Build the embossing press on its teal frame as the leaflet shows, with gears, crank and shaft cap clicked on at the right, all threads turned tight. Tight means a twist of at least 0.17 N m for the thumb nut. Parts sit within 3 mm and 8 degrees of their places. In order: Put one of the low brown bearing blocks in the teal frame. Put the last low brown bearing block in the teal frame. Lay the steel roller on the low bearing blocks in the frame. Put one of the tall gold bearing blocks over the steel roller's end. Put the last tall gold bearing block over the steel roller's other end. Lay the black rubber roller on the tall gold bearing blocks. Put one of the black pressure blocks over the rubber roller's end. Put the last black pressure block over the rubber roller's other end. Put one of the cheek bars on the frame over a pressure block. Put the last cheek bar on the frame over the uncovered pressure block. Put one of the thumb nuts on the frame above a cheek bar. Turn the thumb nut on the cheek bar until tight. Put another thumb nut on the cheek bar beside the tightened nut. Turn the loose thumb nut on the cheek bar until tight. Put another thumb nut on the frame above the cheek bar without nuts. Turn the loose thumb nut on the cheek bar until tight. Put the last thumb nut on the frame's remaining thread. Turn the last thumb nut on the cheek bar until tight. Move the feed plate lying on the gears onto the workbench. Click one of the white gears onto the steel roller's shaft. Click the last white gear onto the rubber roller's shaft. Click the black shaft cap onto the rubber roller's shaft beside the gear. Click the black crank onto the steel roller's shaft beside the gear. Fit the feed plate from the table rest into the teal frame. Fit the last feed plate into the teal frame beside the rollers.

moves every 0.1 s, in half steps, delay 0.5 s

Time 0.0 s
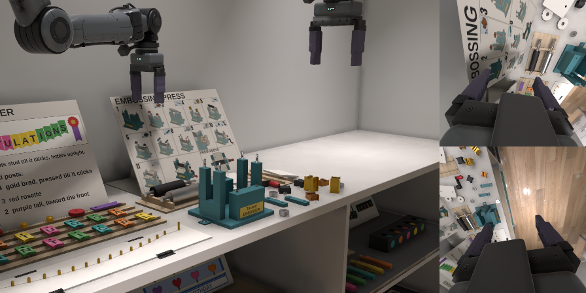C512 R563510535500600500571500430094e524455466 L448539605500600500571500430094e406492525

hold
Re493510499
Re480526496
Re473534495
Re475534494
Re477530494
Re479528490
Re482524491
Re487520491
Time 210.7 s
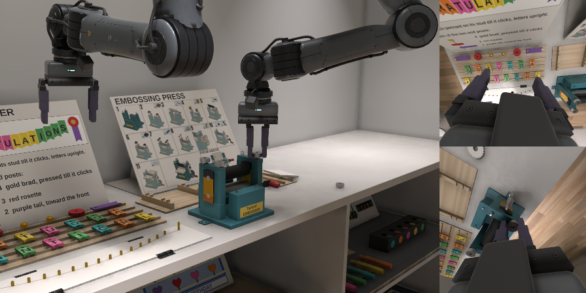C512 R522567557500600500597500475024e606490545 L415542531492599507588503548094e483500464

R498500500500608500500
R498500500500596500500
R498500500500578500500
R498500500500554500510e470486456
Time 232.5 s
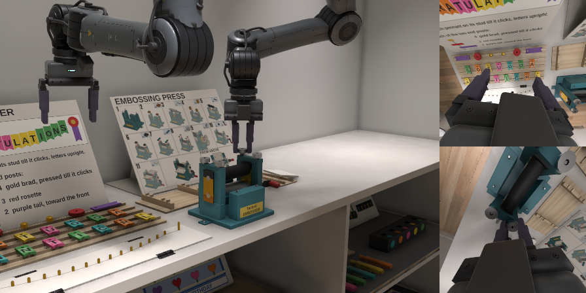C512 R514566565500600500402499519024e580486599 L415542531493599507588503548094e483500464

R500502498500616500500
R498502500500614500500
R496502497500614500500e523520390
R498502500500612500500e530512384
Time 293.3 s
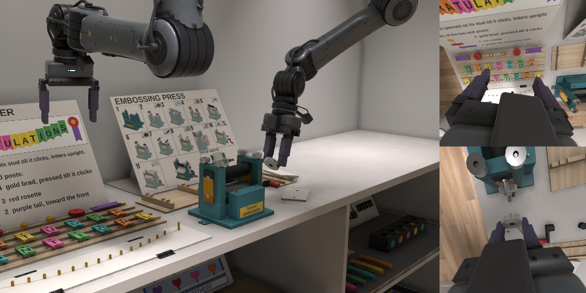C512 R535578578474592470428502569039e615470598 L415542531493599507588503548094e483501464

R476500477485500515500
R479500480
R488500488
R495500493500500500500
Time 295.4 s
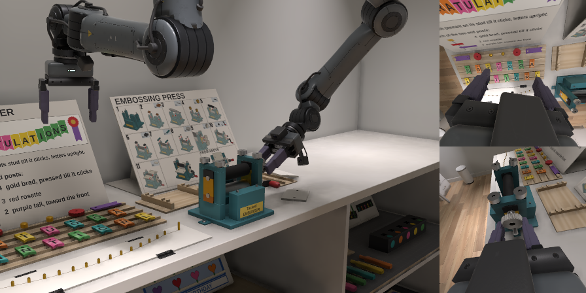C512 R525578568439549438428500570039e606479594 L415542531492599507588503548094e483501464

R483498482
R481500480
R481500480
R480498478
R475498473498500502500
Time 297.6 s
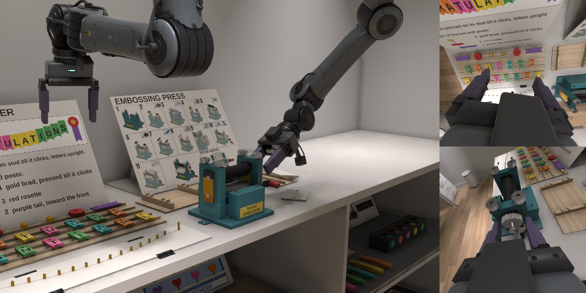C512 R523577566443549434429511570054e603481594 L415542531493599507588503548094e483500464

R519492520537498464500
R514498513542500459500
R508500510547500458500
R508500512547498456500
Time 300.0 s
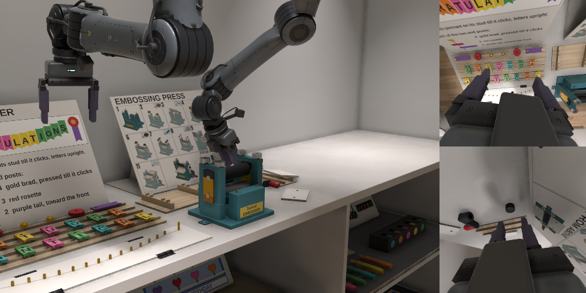C512 R510591630538586533435500576036e549485601 L415542531492599507588503548094e483500464

R500534500
R498526498
R500518500
hold
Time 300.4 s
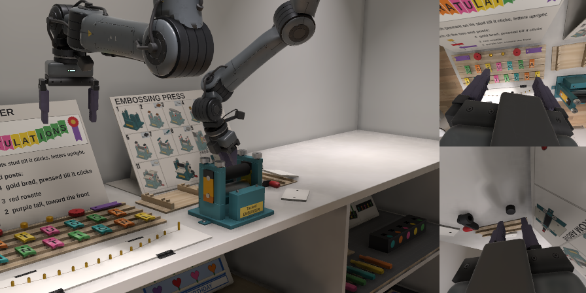C512 R511594629538586533434500576036e547485601 L415542531492599507588503548094e483501464

hold
hold
R500500500500500500464
hold
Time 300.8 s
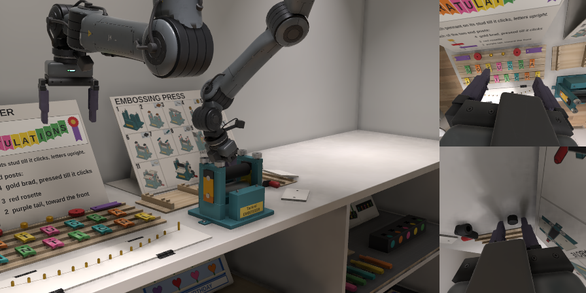C512 R511600629538587533434500576036e543485598 L415542531492599507588503548094e483500464

hold
hold
hold
hold
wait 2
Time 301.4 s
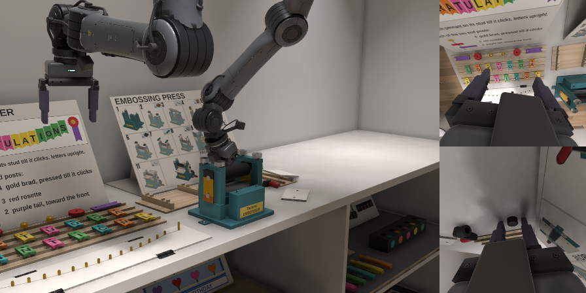C512 R511600629538587533434500575035e543485597 L415542531492599507588503548094e483500464

hold
hold
R500502498
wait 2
R503488493498500502500
R510474481495500505500
R526468460490498510500
R540468430481498517500
R550464410475498522500
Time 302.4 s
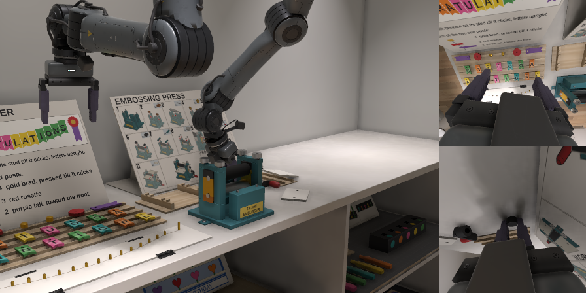C512 R511600629538586533434500575021e542485597 L415542531492599507588503548094e483500464

R554460400473496525500
R556458397472496527500
R557458395470496527500
R555456394470496527500
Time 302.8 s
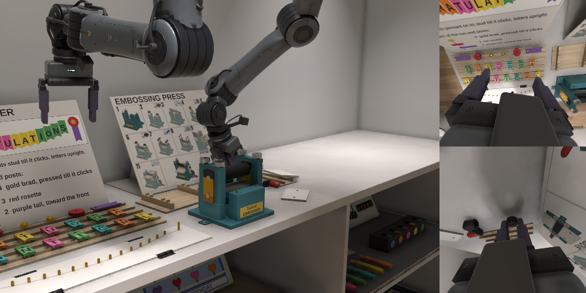C512 R514595622532591528433500575021e561486602 L415542531493599507588503548094e483501464

R550458398470496527500
R536472417467498532500
R517486442462498540500
R502494468457500545500
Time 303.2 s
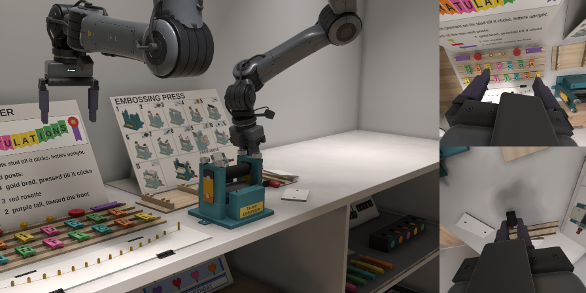C512 R526585600513599510431502572021e589481603 L415542531493599507588503548094e483501464

R493500482454500546500
R490502490454500548500
R487502491456502549500
R488502490456502547500
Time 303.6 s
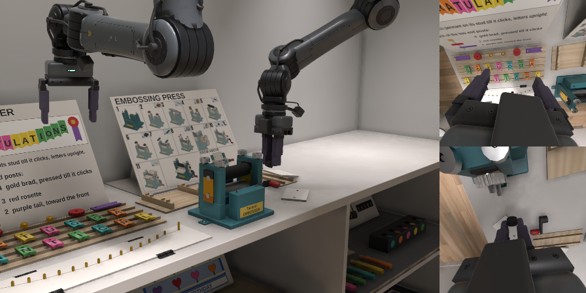C512 R535578581490599486429503570021e609470604 L415542531493599507588503548094e483501464

R486500487459502543500
R479498482472502529500
R476498477485500515500
R479498480493500507500
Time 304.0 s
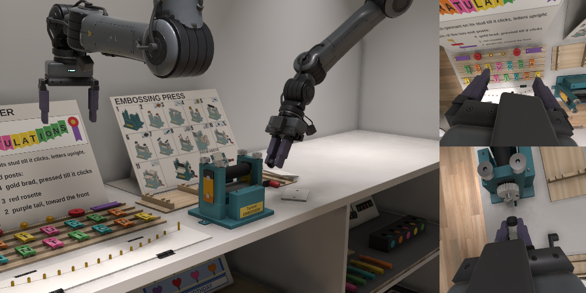C512 R534578576459580455428502569021e613467603 L415542531493599507588503548094e483500464

R488500488
R493500493
hold
hold
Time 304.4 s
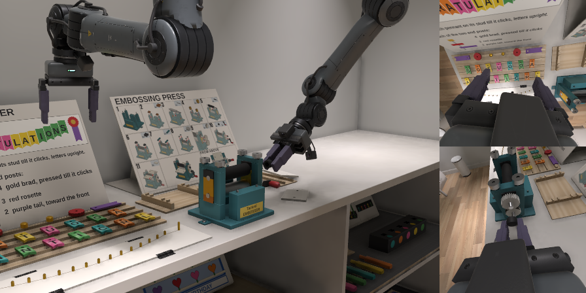C512 R530578573440552439429500570021e607474601 L415542531492599507588503548094e483500464

hold
R497500495
R491500492
R488500490
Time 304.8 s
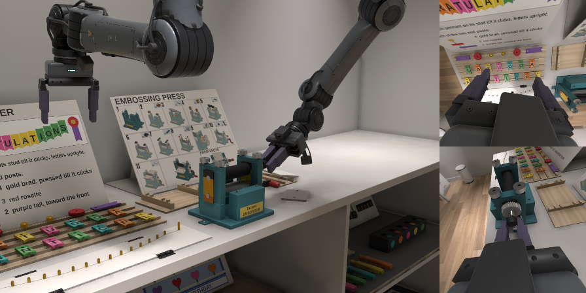C512 R528578570439550438429500570021e606475600 L415542531492599507588503548094e483500464

R489500492
R493500493
hold
hold
hold
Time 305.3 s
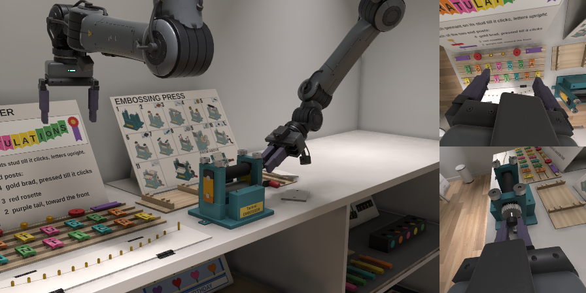C512 R526578569439550438429500570021e606476599 L415542531492599507588503548094e483501464

R495500495
R490500490
R487500485
R481500480
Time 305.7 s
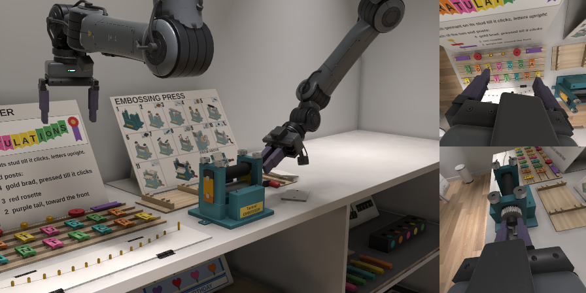C512 R525578568439550438429500570021e605476599 L415542531492599507588503548094e483501464

R478500475
R475498473
R473498472
R475498473
R481498480
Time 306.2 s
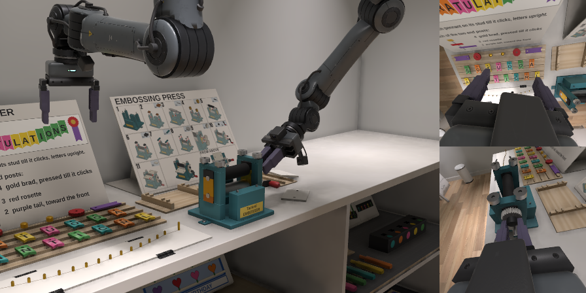C512 R524578567440551439429500570021e605477599 L415542531493599507588503548094e483500464

R488498488
R497498495
R502498502499500504513
R504498503
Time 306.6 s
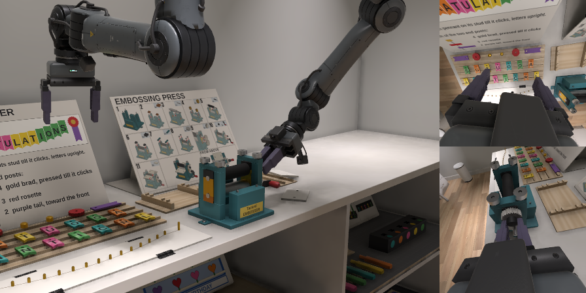C512 R524578567440552439429500570021e605477598 L416542532493599507588503548094e483501464

hold
hold
hold
hold
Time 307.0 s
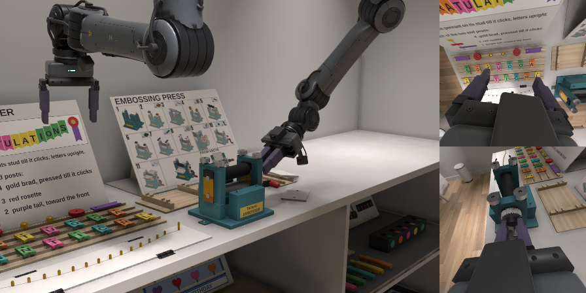C512 R524578567440551439429500570021e605476599 L415542531492599507588503548094e483501464

hold
hold
R512492512
R522482523501500496486
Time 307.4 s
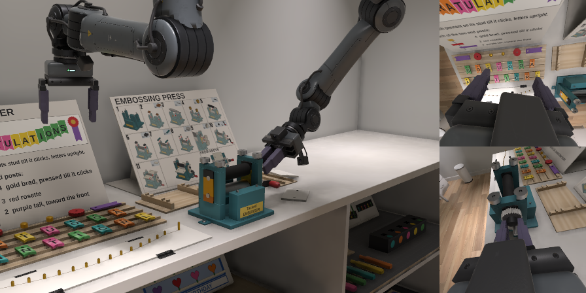C512 R525578568439550439429499570034e606476599 L415542531492599507588503548094e483500464

R529482530513498484500
R527486528528498473500
R521492520537500464500
R514498513543500457500
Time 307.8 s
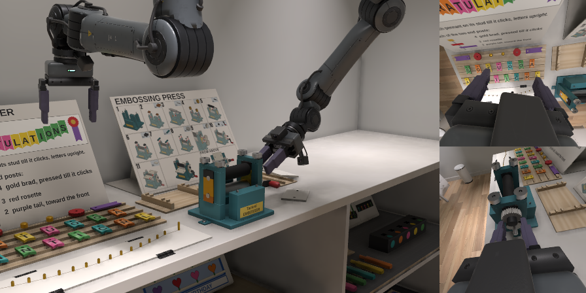C512 R526577569439550439429499570034e606475599 L415542530492599507588503548094e483501464

R508502510545500456500
R508500510545500456500
R512500512545500456500
R511502516545500456500
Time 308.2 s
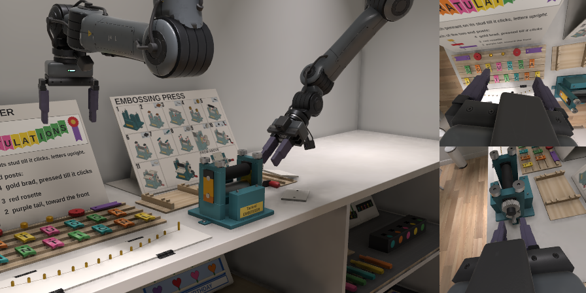C512 R531574574451571449428500570020e614466603 L415542531493599507588503548094e483500464

R509506528546500454500
R504512544546498454500
R498526575546498454500
R493538599546498454500
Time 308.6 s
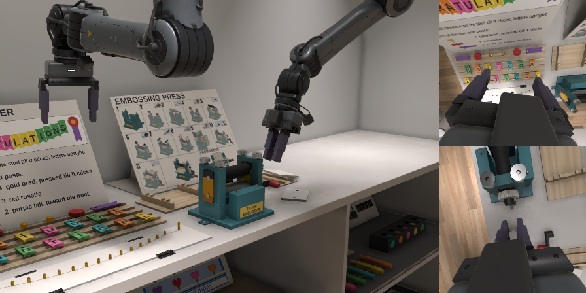C512 R534574577480596479428500570020e612467604 L415542531492599507588503548094e483501464

R490542606546498454500e391564455
R491542598543498455500e400544460
R498538575534498462500e409522487
R497532557526500472500
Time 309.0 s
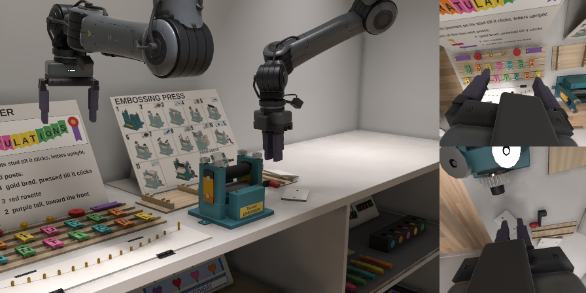C512 R535577587514598513428501570020e596481600 L415542531492599507588503548094e483501464

R498526532515500487500
R500520508
R502512498
R500504500
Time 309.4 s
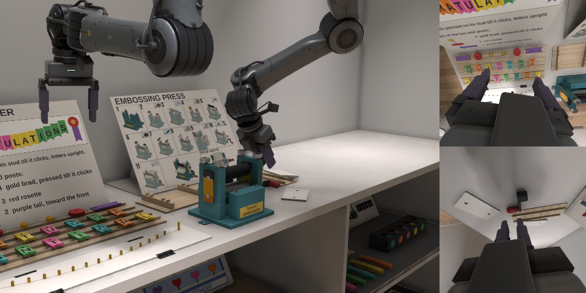C512 R533586608542581541428502569020e574491593 L415542531492599507588503548094e483500464

hold
hold
R500510498
R500522498
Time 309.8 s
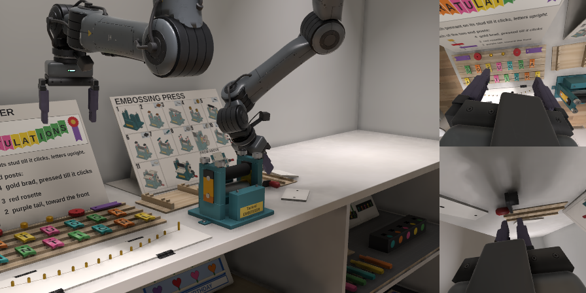C512 R533590612547575547428502569020e566490595 L415542531492599507588503548094e483500464

R498530500500502500500
R498534500
R498528500
R500518500500500500500
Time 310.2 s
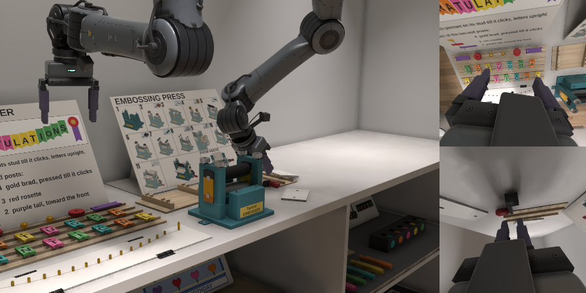C512 R533591612547575546428502569020e565490595 L415542531493599507588503548094e483500464

R500508500
hold
hold
R502500500500500500480
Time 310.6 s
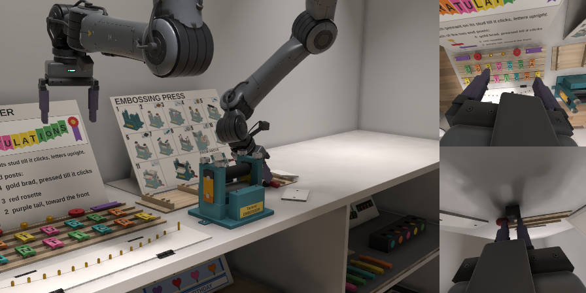C512 R533598612547575546429502570020e560490595 L415542531492599507588503548094e483500464

hold
hold
hold
hold
hold
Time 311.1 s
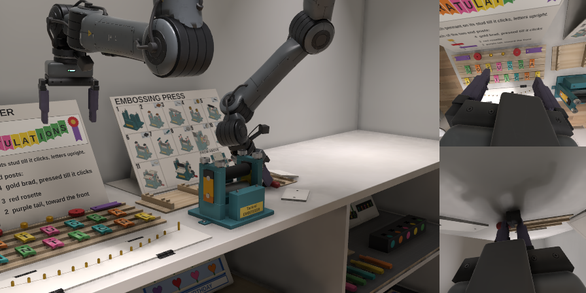C512 R533599612547575546429502570020e559490594 L415542531492599507588503548094e483500464

hold
hold
R499490496496498497500
R500480492489494496500
R501484484473486491500
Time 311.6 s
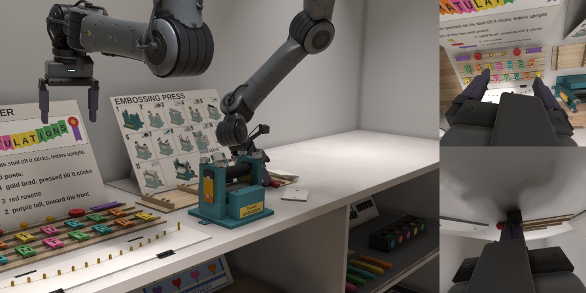C512 R533599612547575546429502570006e559490594 L415542531492599507588503548094e483500464

R505492476458478484500
R504496470450472484500
R502496466446470486500
R504496466445468487500
R502496466445468489500
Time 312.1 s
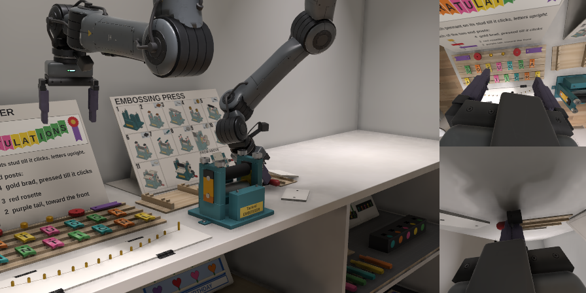C512 R533596611547577543426508567006e562490595 L415542531493599507588503548094e483500464

R502494466445468491500
R501494465444468495500
R502494466443468499500
R504492466443468501500
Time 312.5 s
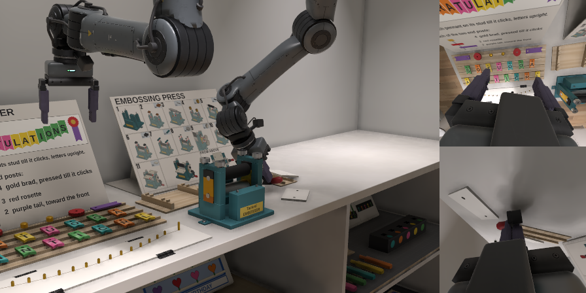C512 R534595605549583525418535544006e560490595 L415542531493599507588503548094e483500464

R502492466444468504500e477490512
R501492465444468506500e468484518
R502492466443470509500e464482518
R504490468445470512500e463482511
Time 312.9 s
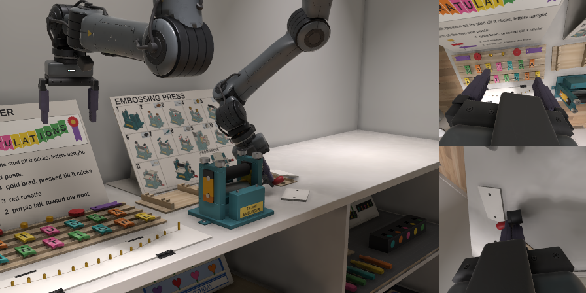C512 R534594597551586501414551503006e557489597 L415542531492599507588503548094e483500464

R502492468446472514500e461488503
R500496469450476515500e453494489
R500506478466482510500e448500474
R501518482481490504500e434504453
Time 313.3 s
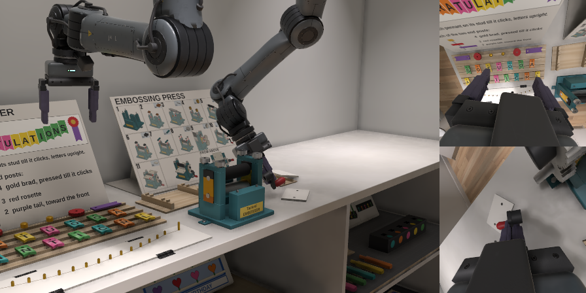C512 R535592588552582474418537456006e550485601 L415542531492599507588503548094e483500464

R497522485487494504500e420504430
R483514484e433500436
R473506483e464498463
R479502484502500500500e487498485
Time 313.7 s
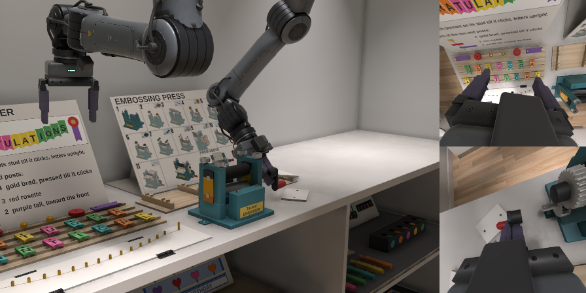C512 R536591582551574455426510433006e543484600 L415542531492599507588503548094e483500464

R488502488e496500497
Re504500503
R499500496
hold
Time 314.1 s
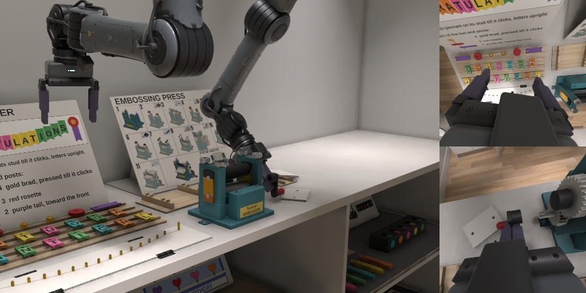C512 R534594578551570450430500429006e528484588 L415542531492599507588503548094e483500464

hold
hold
R496500497
R491500494e498498502
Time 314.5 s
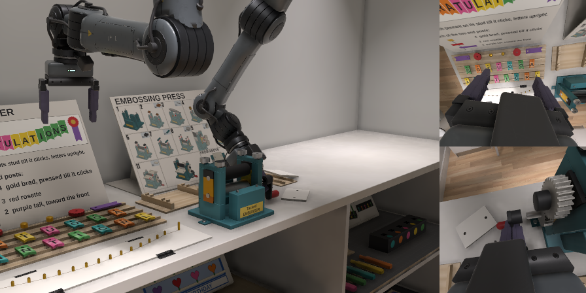C512 R531595575551571451430500429006e526484587 L415542531492599507588503548094e483500464

R489498492
R491498492
R492500490
R490500490e494498497
R495500493e499498504
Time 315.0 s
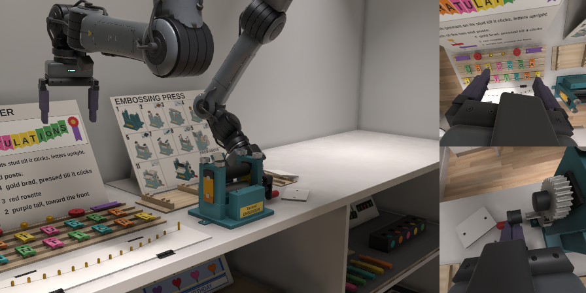C512 R530595575551571451430500429006e526484587 L415542531493599507588503548094e483500464

Re502498502
hold
hold
R493500495e496500497
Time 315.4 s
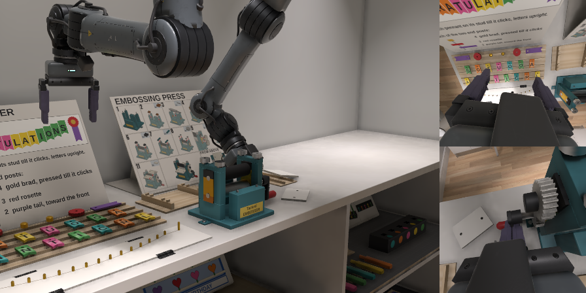C512 R528595573551571451430500429006e526484586 L415542531493599507588503548094e483500464

R488500488e493500495
R485500485e490498490
R481500480e488498488
R474500475e487498485
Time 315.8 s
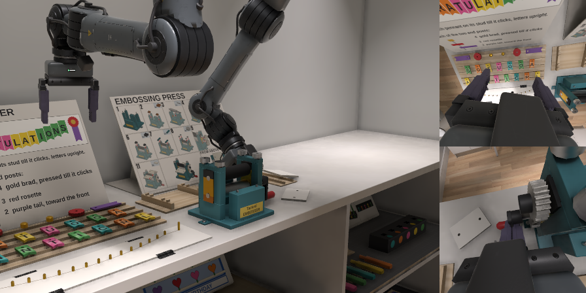C512 R528595572551571451430500429006e525483587 L415542531492599507588503548094e483500464

R471500470e487498485
R471500470
R473500470
R480500478
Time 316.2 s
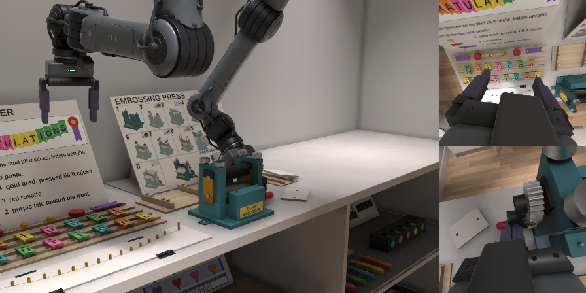C512 R527595571551571451430501428006e524483586 L415542531493599507588503548094e483500464

R487500485e507496518
R493500493e510494524
R500500500498502502513e510496520
R502500500e506498511
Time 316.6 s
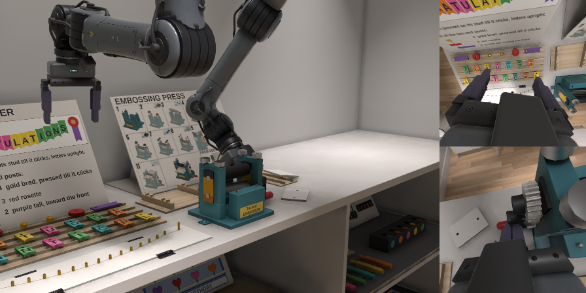C512 R526595571552571452431502428006e523483585 L416542532493599507588503548094e483500464

Re503498505
hold
hold
hold
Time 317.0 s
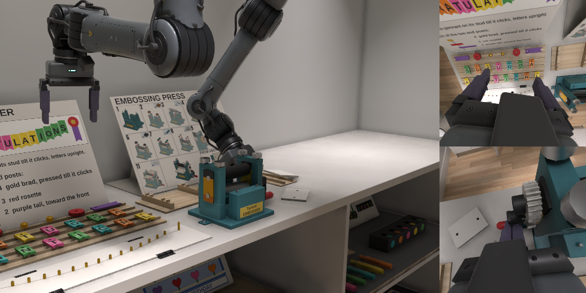C512 R526595571551571451430500428006e525482589 L415542531493599507588503548094e483500464

hold
hold
R490488510
R479472523e497476538
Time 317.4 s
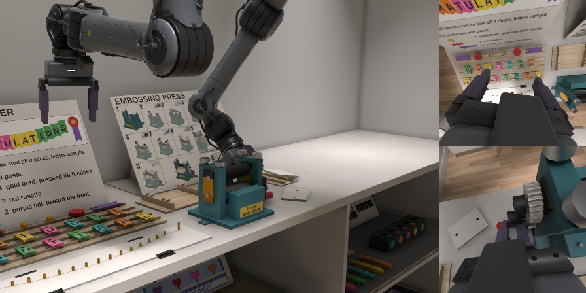C512 R527595571551570450430500428019e526482590 L415542531493599507588503548094e483500464

R467452534e495462556
R464442540502502498500e495454558
R479452533509510496500e511460561
R501468527518522491540e533470561
R516486534529540485540e551480555
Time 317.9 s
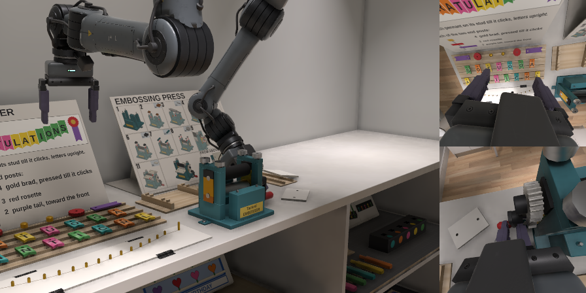C512 R525593573551570450430500429019e525479594 L415542530493599507588503548094e483500464

R520500545540554481540e560488548
R523506551543560480540e565492541
R523508551543564480540e567494535
R522508553543568480540
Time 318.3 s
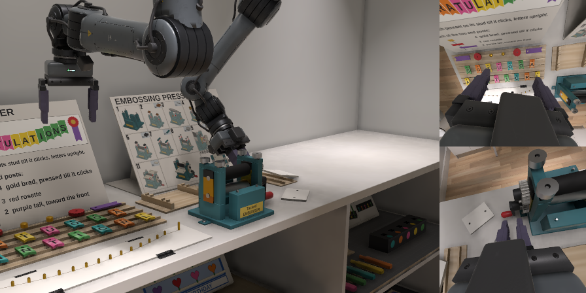C512 R520582580549572451426505433019e528471608 L415542531492599507588503548094e483500464

R524508554540570481540
R524506556540572483500
R526506554538574483500
R524508556536578484500
